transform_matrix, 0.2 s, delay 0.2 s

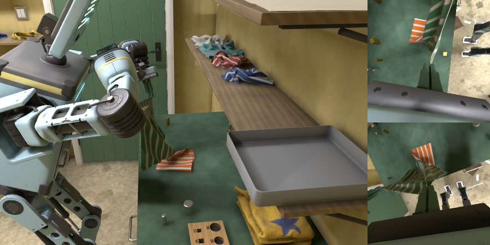R 349 -42 1145, 29 23 -93, -17 -95 -28, 2. L 408 217 1072, 23 -33 -92, -95 13 -28, 2. Base. Camera 424 -1057 1600, 9 88 -47, 99 -11 0
right matrix: 0.944 -0.165 0.287 0.349 -0.235 -0.945 0.227 -0.042 0.234 -0.281 -0.931 1.145; gripper: 0.002
left matrix: -0.208 -0.952 0.225 0.408 -0.935 0.126 -0.330 0.217 0.286 -0.279 -0.917 1.072; gripper: 0.002
base: 0.000 0.000 0.000

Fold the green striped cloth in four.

right matrix: 0.944 -0.165 0.287 0.346 -0.235 -0.945 0.227 -0.030 0.233 -0.281 -0.931 1.130; gripper: 0.000
left matrix: -0.208 -0.952 0.225 0.405 -0.936 0.127 -0.330 0.229 0.285 -0.279 -0.917 1.059; gripper: 0.001
